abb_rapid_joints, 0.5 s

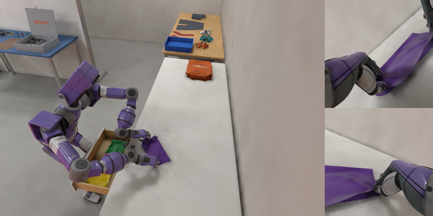R joints 112 34 -108 90 -160 32 -82, 649 -42 824, 23 33 -92, 95 14 29, 0, tips 15 43 124, 22 49 125, 7 49 126, -13 47 122. L joints 119 21 -121 113 33 -106 126, 523 125 832, 26 33 -91, -82 -41 -39, 24, tips 14 -28 124, 21 -66 126, 4 -66 125, -13 -67 122. Torso joints 373. Base. Camera 869 -733 1956, -19 73 -66, 96 27 2
T_ROB_R: MoveAbsJ [111.9,33.9,-108.3,89.7,-159.6,31.7,-81.7], vmax, fine, tool0;
T_ROB_R: g_MoveTo 0.0;
T_ROB_R: Set_thumb [14.6,43.0,124.0];
T_ROB_R: Set_index [21.9,48.9,125.2];
T_ROB_R: Set_middle [7.1,48.9,125.6];
T_ROB_R: Set_ring [-12.6,47.0,121.7];
T_ROB_L: MoveAbsJ [119.3,21.1,-121.2,112.9,32.7,-106.3,126.0], vmax, fine, tool0;
T_ROB_L: g_MoveTo 23.8;
T_ROB_L: Set_thumb [14.5,-27.5,124.1];
T_ROB_L: Set_index [20.9,-66.3,125.5];
T_ROB_L: Set_middle [3.7,-66.3,125.4];
T_ROB_L: Set_ring [-12.6,-66.8,121.7];
Set_torso [373.1];
Set_base [0.0,0.0,0.0];

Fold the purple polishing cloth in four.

T_ROB_R: MoveAbsJ [111.9,33.9,-108.3,89.8,-159.7,31.7,-81.7], vmax, fine, tool0;
T_ROB_R: Set_thumb [19.9,78.4,104.1];
T_ROB_R: Set_index [18.5,26.5,113.6];
T_ROB_R: Set_middle [5.1,37.1,119.3];
T_ROB_R: Set_ring [-12.6,47.6,121.7];
T_ROB_L: MoveAbsJ [119.8,20.5,-119.1,116.0,34.5,-110.4,126.7], vmax, fine, tool0;
T_ROB_L: g_MoveTo 23.6;
T_ROB_L: Set_thumb [14.6,-27.3,124.1];
T_ROB_L: Set_index [20.8,-65.8,124.8];
T_ROB_L: Set_middle [3.7,-66.5,124.6];
T_ROB_L: Set_ring [-12.6,-66.9,121.7];
Set_base [0.0,-0.2,0.0];
